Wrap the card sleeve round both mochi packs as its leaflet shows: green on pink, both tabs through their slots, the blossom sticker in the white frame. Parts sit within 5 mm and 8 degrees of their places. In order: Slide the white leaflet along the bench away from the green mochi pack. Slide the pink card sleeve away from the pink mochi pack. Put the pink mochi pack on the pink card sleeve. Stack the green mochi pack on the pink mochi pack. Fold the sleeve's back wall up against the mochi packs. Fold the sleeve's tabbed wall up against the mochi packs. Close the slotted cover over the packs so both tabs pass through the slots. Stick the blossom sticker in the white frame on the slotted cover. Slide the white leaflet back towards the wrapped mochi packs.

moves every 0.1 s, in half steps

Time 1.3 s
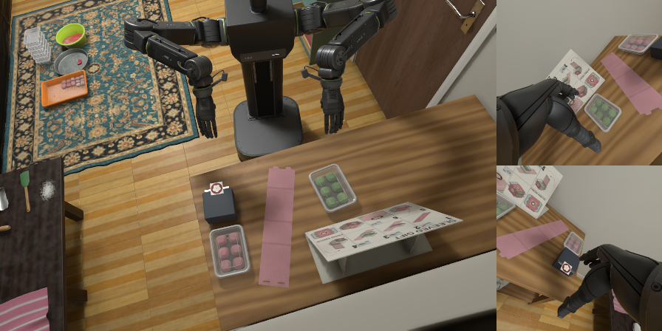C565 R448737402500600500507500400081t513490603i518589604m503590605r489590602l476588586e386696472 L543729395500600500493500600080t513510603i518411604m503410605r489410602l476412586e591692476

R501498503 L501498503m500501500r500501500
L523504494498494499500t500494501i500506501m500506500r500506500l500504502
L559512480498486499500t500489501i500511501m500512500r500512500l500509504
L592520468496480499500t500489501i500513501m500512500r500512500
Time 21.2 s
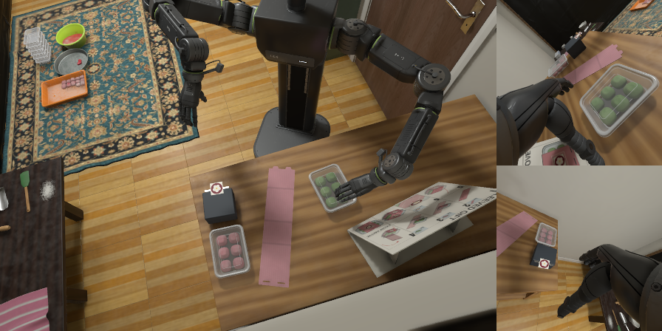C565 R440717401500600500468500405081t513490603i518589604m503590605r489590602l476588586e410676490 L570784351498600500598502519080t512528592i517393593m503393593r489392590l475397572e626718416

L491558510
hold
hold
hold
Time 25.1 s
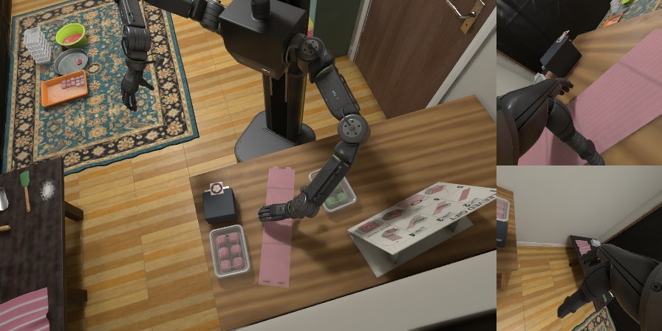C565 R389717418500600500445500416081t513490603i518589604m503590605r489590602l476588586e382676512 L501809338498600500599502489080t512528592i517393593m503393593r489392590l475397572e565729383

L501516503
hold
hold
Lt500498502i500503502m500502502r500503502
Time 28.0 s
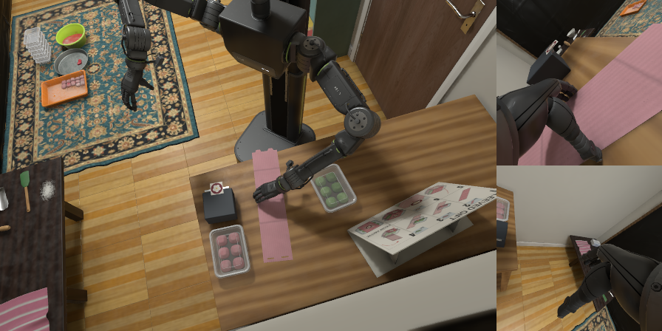C565 R389717419500600500445500416081t513490603i518589604m503590605r489590602l476588586e382675512 L493811361498600499600502509080t511519599i518405601m503403602r489407600l476410584e570721384

Lt501505497i500492494m501493495r500489494l500493495
Lt502507495i500491493m500492494r500490493l499491492
Lt501507495
Lt501504496i500496497r500496496l499495495
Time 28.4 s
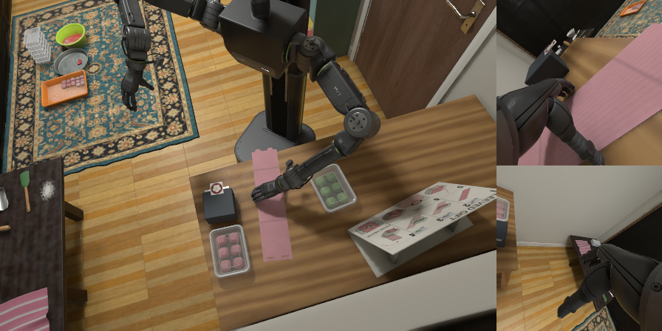C565 R389717418500600500445500416081t513490603i518589604m503590605r489590602l476588586e382675512 L493811362499600500600501508080t512526594i518396594m503395596r489396593l476401577e570722384

L501494503t500501499l500497497
L501470503l500498498e513498506
L501442503e529494515
L501424503e535490519
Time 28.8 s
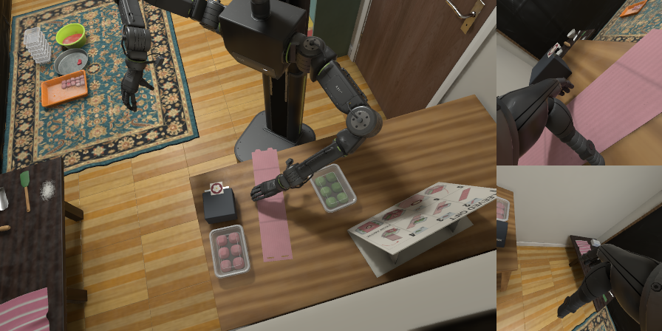C565 R389717418500600500445500416081t513490603i518589604m503590605r489590602l476588586e382676512 L492807362498600500600502508080t512527593i518395593m503394595r489394591l475398574e573721386

L502422501
L502446501
hold
L499492502
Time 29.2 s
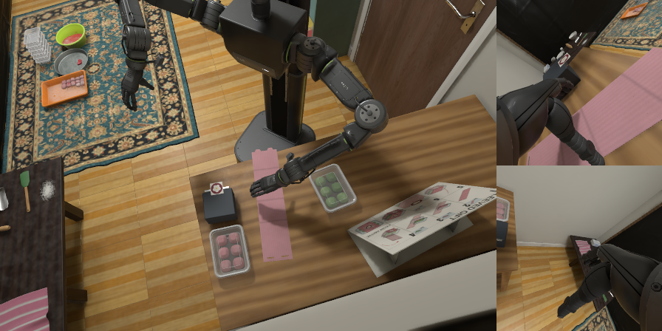C565 R389717419500600500445500416081t513490603i518589604m503590605r489590602l476588586e382676512 L493796362498600500600502508080t512527593i518395593m503394595r489394591l475398574e577719388

L499498502
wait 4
L501500503
hold
hold
hold
Li500501501
Lt500497503i500504504m500502502r500501501
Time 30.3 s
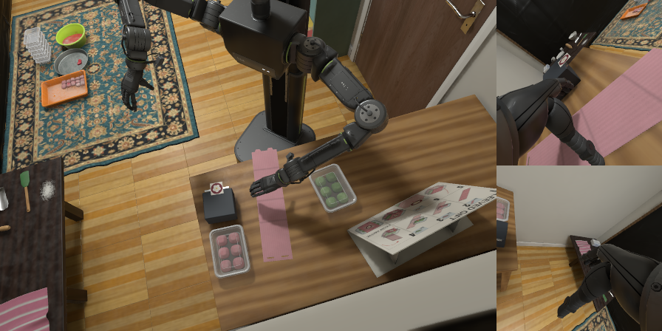C565 R389717418500600500445500416081t513490603i518589604m503590605r489590602l476588586e382676512 L493797362498600500600502508080t512527593i518395593m503394595r489394591l475398574e577719388

Lt502492506i500509507m500507505r500505504l500502502
Lt501487508i500511508m500509507r500507506l500506506
Lt501487507i500512507m500512508r500510507l500508508
Lt501491505i500509505m500511506r500512507l500510508
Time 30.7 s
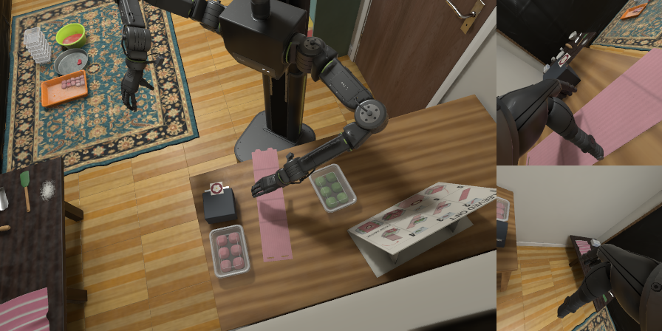C565 R389717418500600500445500416081t513490603i518589604m503590605r489590602l476588586e382676512 L493797362498600500600502508080t513516601i518405602m503403602r489400597l475403579e577719388

Lr500510505
Lt499498501r500506503
Ll501503502
L498490489497496508500t499490501i500504501m500506500r500508501l501506504
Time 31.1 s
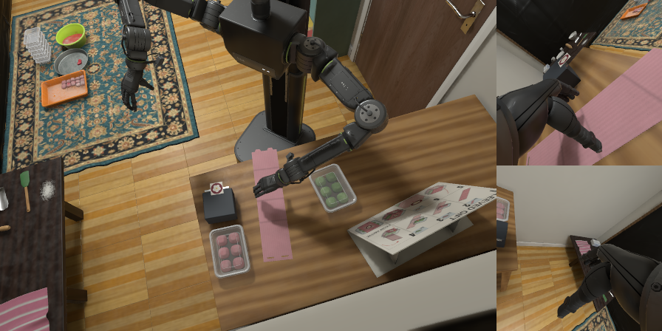C565 R389717418500600500445500416081t513490603i518589604m503590605r489590602l476588586e382676512 L493797362498600500600502508080t513511603i518412605m503411605r489410602l476410584e577719388

L491478467494490520500t499488501i500510500m500511500r500513500l501510506
L485468447490486529500t500488501i500511500m500512500r500512500l501509505
L482462437488484535500t500488500i500508499m500512500r500511500l500507503
L481462434487484537500t500488500i500508499m500512500r500512500l500509503
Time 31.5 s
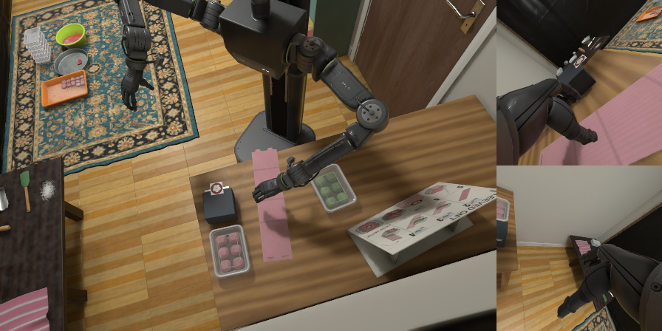C565 R389717418500600500445500416081t513490603i518589604m503590605r489590602l476588586e382676512 L490792354483598495597517515061t513497605i518424605m503423605r489424602l477420590e579720389

L481462434487484537500t500488500i500512500m500512500r500512500l500510502
L481462434487484537500t500489500i500513500m500512500r500511500l500512501
L481462434487482537500t500496500i500503500m500501500r500504500l500508500
L480462436487482537500t501484497i500507499m500503499r500504500l500506500
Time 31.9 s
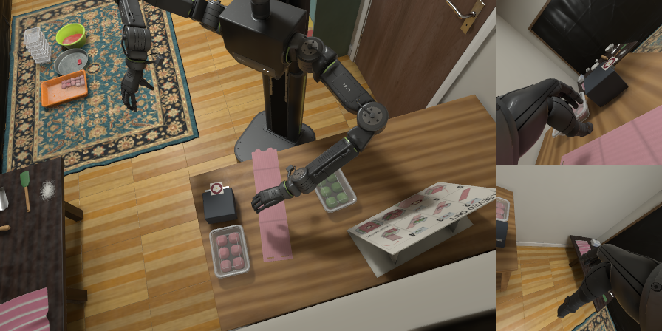C565 R389717418500600500445500416081t513490603i518589604m503590605r489590602l476588586e382676512 L486785341463592485589540522036t513485605i517436605m503436605r489437602l477434592e579726390

L480462436487482537500t500499500i500503500m500503500l500501500
L480462436487484537500t500493499i500505500m500504500l500502500e484584513
L480462436486484539500t501483495i500511498m500508499e474596517
L481464434488482540500t500499500i500501500m500501500e463602519
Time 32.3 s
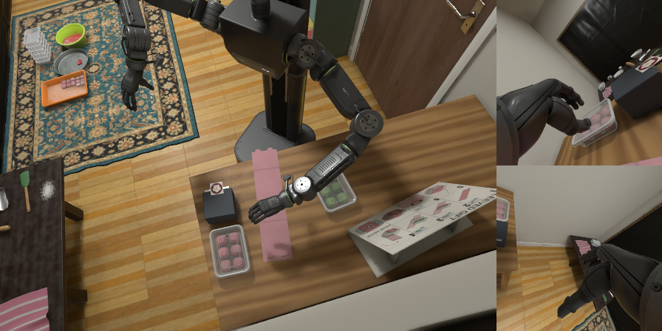C565 R389717418500600500445500416081t513490603i518589604m503590605r489590602l476588586e382676512 L481778328445579474575560526022t513475603i517442605m503439605r489438602l477436592e577739392

L481464434488482540500t499507501i500497500e449602519
L480464436489482538500i500494501e433602517
L479464435487482537500e417598516
L484472448490484529500e422578515
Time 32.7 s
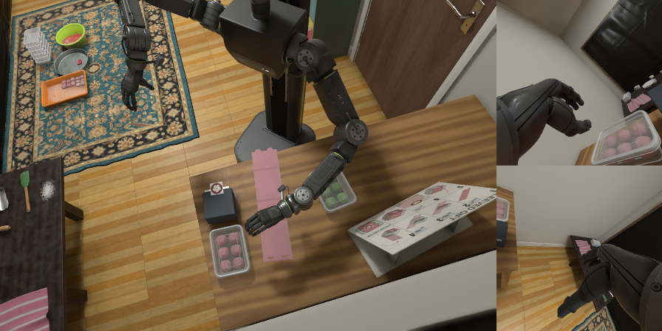C565 R389717418500600500445500416081t513490603i518589604m503590605r489590602l476588586e382676512 L477770316432563462556578528029t512481604i518439605m503439605r489439602l477436592e566756395

L490486472495490518500e448546509
L496494492
L497496501498498503500
hold
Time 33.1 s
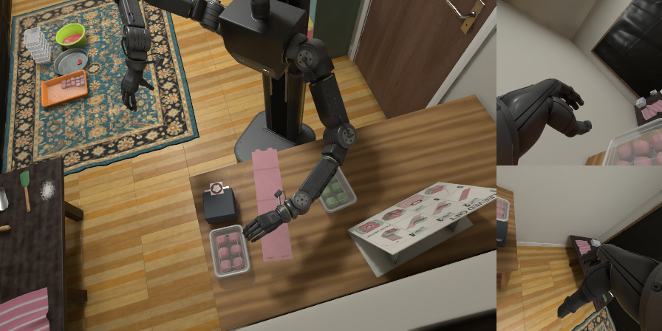C565 R389717418500600500445500416081t513490603i518589604m503590605r489590602l476588586e382676512 L476769312429556458548583529030t512482604i518439605m503439605r489439602l477436592e560762396

hold
hold
R501504503 L501502503
R501514503e499516497 L501514503e498514499
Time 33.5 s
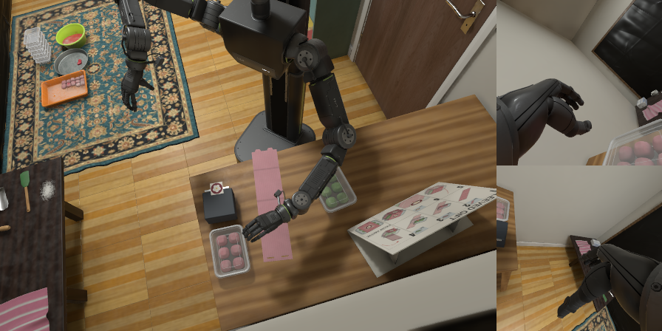C565 R389718418500600500445500416081t513490603i518589604m503590605r489590602l476588586e382676512 L476769311429556457548583529030t512482604i518439605m503439605r489439602l477436592e560763397

R501530503e499532497 L501530503e499530497
R501548503e499548497 L501548503e497546498
R502560501e498554496 L502560501e492556502
R501558503e498552496 L502556501e492556502
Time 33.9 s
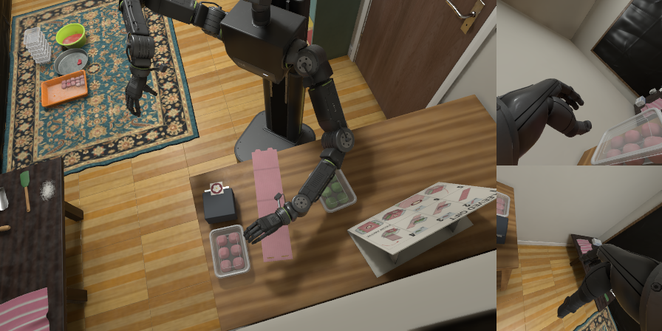C565 R389727418500600500445500416081t513490603i518589604m503590605r489590602l476588586e382683512 L476778311429556457548583529030t512482604i518439605m503439605r489439602l477436592e560770397

R501552503e499550497 L501552503e494552501
R501546503e499548497 L499546504e497548498
R501544503e499548497 L499544504e498548499
R501546503e499548497 L501546503e497548498
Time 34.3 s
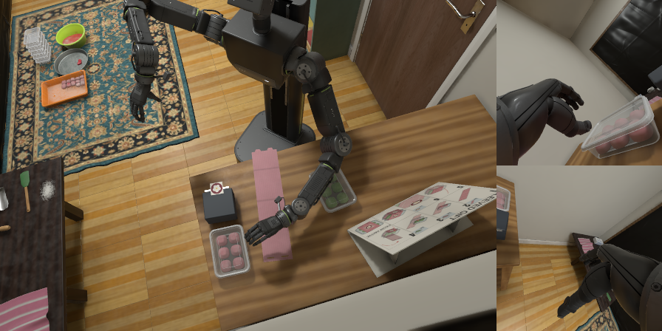C565 R389736419500600500445500416081t513490603i518589604m503590605r489590602l476588586e382692512 L476787312429556457548583529030t512482604i518439605m503439605r489439602l477436592e560779397

R501540503e501546498 L502540501e499544497
R502528501e504536498 L502528501e503534495
L501510503e503518495
hold
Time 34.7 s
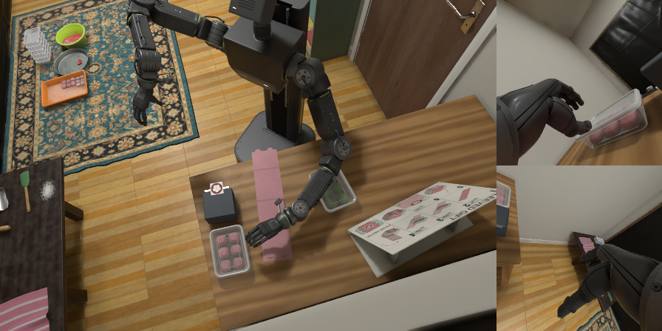C565 R389740418500600500445500416081t513490603i518589604m503590605r489590602l476588586e382699512 L476792312429556457548583529030t512482604i518439605m503439605r489439602l477436592e560785397

hold
hold
hold
R501500503
Le504488493
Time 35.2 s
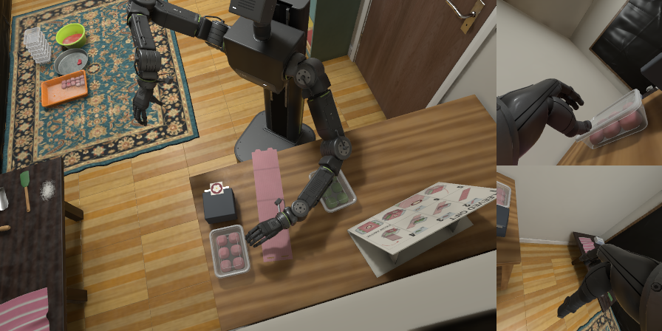C565 R389740418500600500445500416081t513490603i518589604m503590605r489590602l476588586e382699512 L476792312429556457548583529030t512482604i518439605m503439605r489439602l477436592e560785396

Le509480490
Le512476486
hold
hold
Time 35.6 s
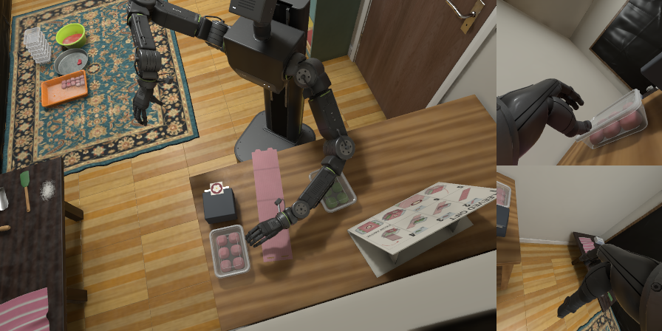C565 R389740419500600500445500416081t513490603i518589604m503590605r489590602l476588586e382699512 L476792312429556457548583529030t512482604i518439605m503439605r489439602l477436592e563782395

hold
hold
L497520498
L493542496
L488552492e454534508
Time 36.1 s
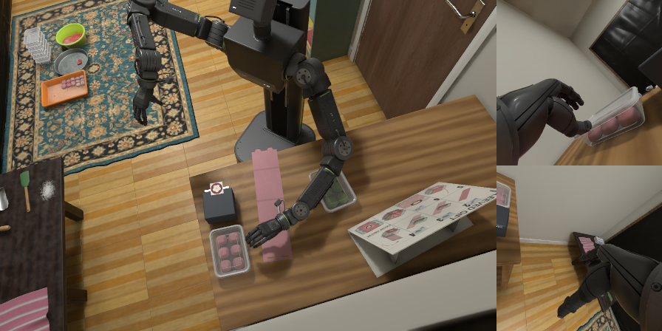C565 R389740419500600500445500416081t513490603i518589604m503590605r489590602l476588586e382699512 L475795311429556457548583528030t512482604i518439605m503439605r489439602l477436592e560784395

L484544492e449532507
L481528489501500498500e451522501
L502498501500500500500
hold
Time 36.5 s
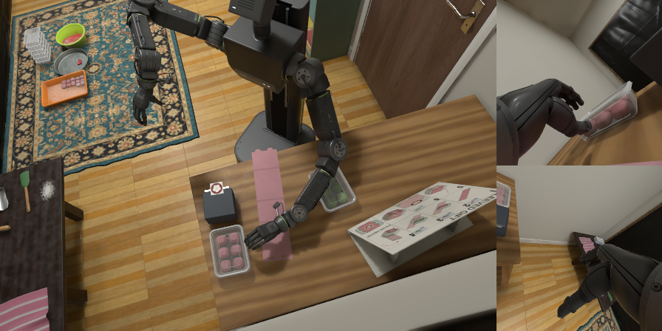C565 R389740419500600500445500416081t513490603i518589604m503590605r489590602l476588586e382699512 L474798310429555457548583528030t512482604i518439605m503439605r489439602l477436592e557786396

hold
hold
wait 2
R502494501 L502500501
R502488501e499490497 Le492496502
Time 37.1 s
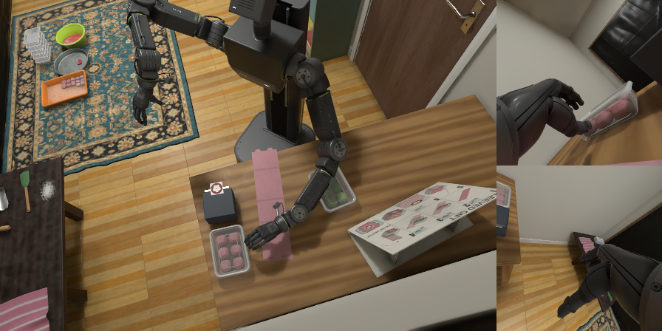C565 R389740419500600500445500416081t513490603i518589604m503590605r489590602l476588586e382699512 L474798310429555457548583528030t512482604i518439605m503439605r489439602l477436592e557786396

R502480501e499480497 Le488490504
R502474501e499472497 L502500501e484484506
R501466503e499466497 Le479480505
R501458503e499460497 Le477476506
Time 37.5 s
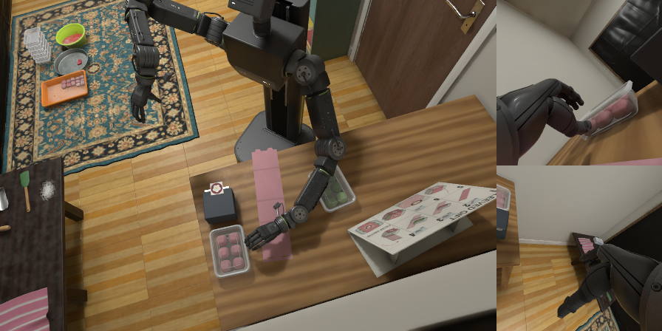C565 R389735418500600500445500416081t513490603i518589604m503590605r489590602l476588586e382694512 L474798310428555457548583528030t512482604i518439605m503439605r489439602l477436592e555784397

R501454503e499454497 Le474470507
R501454503e499452497 Le471468504
R501452503e499452497 Le469466503
R501452503e499452497 Le469464503
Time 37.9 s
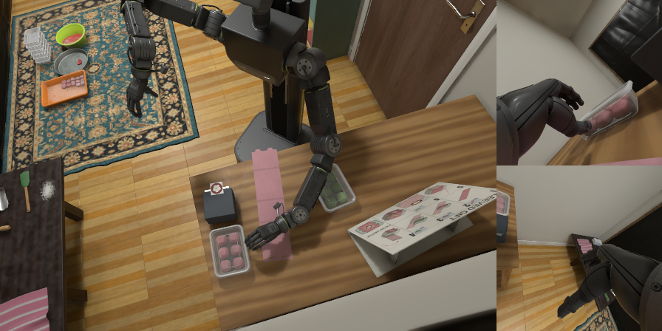C565 R389726419500600500445500416081t513490603i518589604m503590605r489590602l476588586e382686512 L474798310428555457548583528030t512482604i518439605m503439605r489439602l477436592e550778398

R502454501e499456497 Le470464502
R502460501e499460497 L501498503e471466500
R502466501e499466497 Le475470498
R501474503e499474497 Le479476498
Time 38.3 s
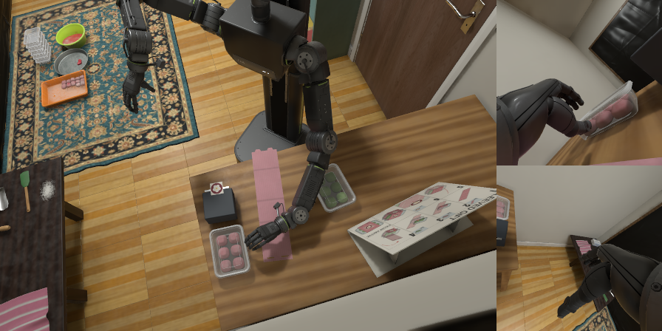C565 R389719418500600500445500416081t513490603i518589604m503590605r489590602l476588586e382679512 L474798310428555457547583528030t512482604i518439605m503439605r489439602l477436592e545772398

R501482503e499482497 L501496503
R501490503
hold
hold
L497508501
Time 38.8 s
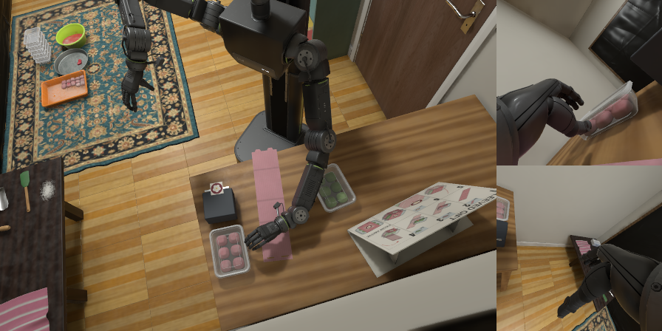C565 R389718418500600500445500416081t513490603i518589604m503590605r489590602l476588586e382676512 L474798310428555457548583528030t512482604i518439605m503439605r489439602l477436592e544770398

L494518498
L486516493
L479510488
L474502485501498498500
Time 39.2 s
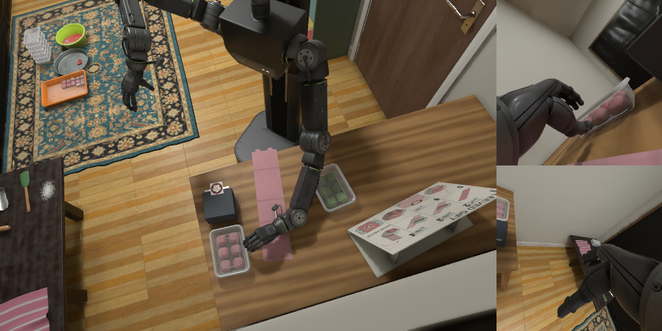C565 R389718418500600500445500416081t513490603i518589604m503590605r489590602l476588586e382676512 L472801309428555457548583528030t512482604i518439605m503439605r489439602l477436592e538769396

L475500488
L483498493
L491498499
hold
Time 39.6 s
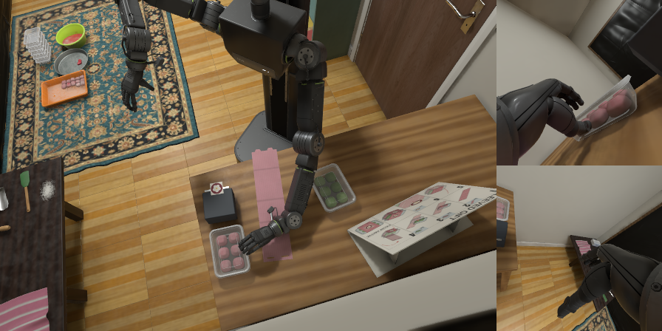C565 R389718418500600500445500416081t513490603i518589604m503590605r489590602l476588586e382676512 L468802307429556457548583529030t512482604i518439605m503439605r489439602l477436592e532766394

Lt501498500i500502500m500502500r500503500l500503500
Lt501495500i500504500m500504500r500505500l500505500
Lm500504500r500505500l500505500
Li500504500m500504500r500505500l500505500
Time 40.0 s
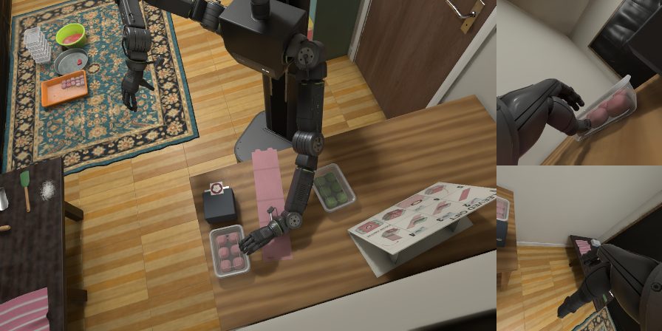C565 R389718418500600500445500416081t513490603i518589604m503590605r489590602l476588586e382676512 L468802307429556457548583529023t513478604i517442605m503442605r489443602l477441592e532766394

Lt500497500i500504500m500504500r500505500l500505500
Lt500497500m500504500r500505500l500505500
Li500504500m500504500r500505500l500505500
Lt500497500i500504500m500504500r500505500l500505500
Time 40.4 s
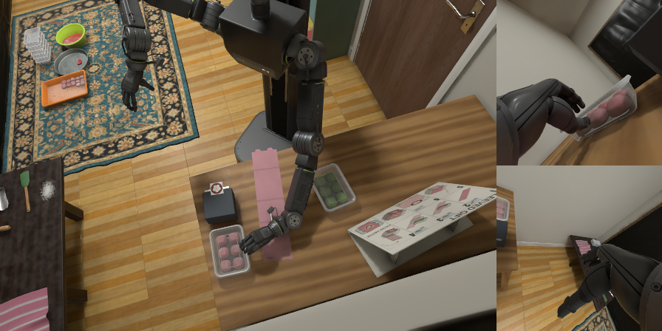C565 R389718418500600500445500416081t513490603i518589604m503590605r489590602l476588586e382676512 L468802307429556457548583529016t513475604i517447605m503447605r489449602l477446592e532766394

Lt499497500i500504500m500504500r500505500l500505500
Lt499497500i500504500m500505500r500505500l500505500
Lt500496500i500504500m500505500r500505500l500506500
Lt500501500i500504500m501500500r500501500l500505500
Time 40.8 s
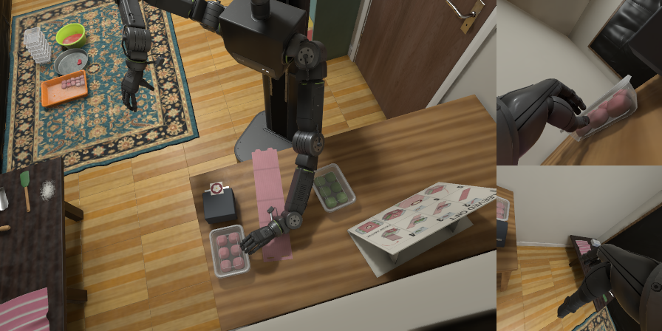C565 R389718419500600500445500416081t513490603i518589604m503590605r489590602l476588586e382676512 L468801307429556457548583529010t512474605i517451605m503451606r489453603l477453592e532766394

Li500505500m500499500
Lt500495499i500501499m500502499r500502499
Lt501490498i500503498m500504499
hold
Li500505499
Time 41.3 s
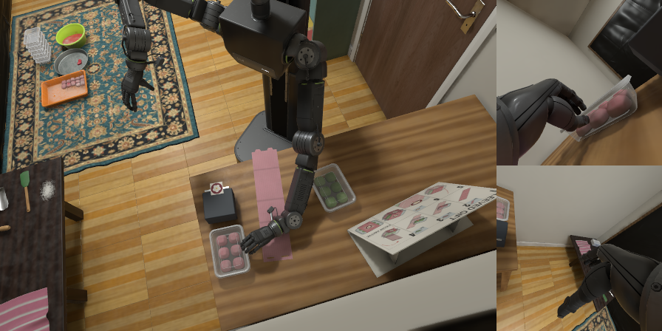C565 R389718419500600500445500416081t513490603i518589604m503590605r489590602l476588586e382676512 L469801307429556457548583529008t513472605i518452605m504451606r489453603l477456592e532766394

Lt501490497i500505499m500505498r501503499
Lt501489497
Lt501488496i499506498r501504499
Lt501487496m500506498
Lt502486495i499506497m500506497r500504498
hold
L498498506500492500500e503524521
L497498508500482500500e511544541
